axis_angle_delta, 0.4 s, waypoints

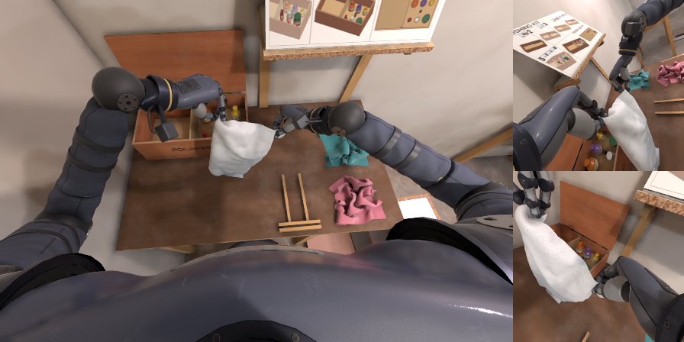R 458 -100 255, -5 42 -91, 96 27 7, 0, tips 16 45 125, 25 50 126, 6 50 125, -10 42 56, -22 41 51. L 455 48 363, 14 -24 -96, -49 82 -28, 0, tips 15 -38 122, 24 -46 124, 6 -43 124, -10 -43 56, -22 -42 51. Base. Head -6 66. Camera 110 -6 781, 41 -4 -91, -10 -100 0

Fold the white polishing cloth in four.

right position: 0.8 0.2 2.2; rotation: -0.82 -0.53 -0.22 10.8; thumb: 0.7 4.8 -3.1; index: -0.9 -2.4 -1.3; middle: -0.2 -2.2 -1.5; ring: 0.0 0.0 0.0; little: 0.0 0.0 0.0
left position: 1.0 2.6 -2.1; rotation: 0.08 0.07 0.99 17.7; thumb: 0.7 -3.8 -2.3; index: -0.8 2.0 -1.2; middle: -0.3 1.7 -1.3; ring: 0.0 0.0 0.0; little: 0.1 0.1 0.0
base: 0.0 0.0 0.0
